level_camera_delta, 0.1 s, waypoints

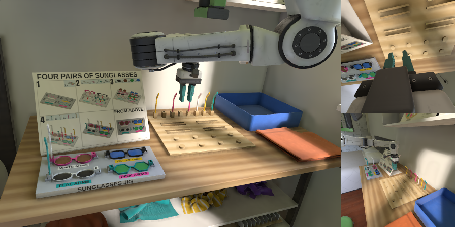R 94 322 986, -2 100 2, 94 1 33, 25. Base. Camera 508, 3 37 93, 100 -9 0

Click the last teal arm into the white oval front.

R545501567499498500500 B500500500
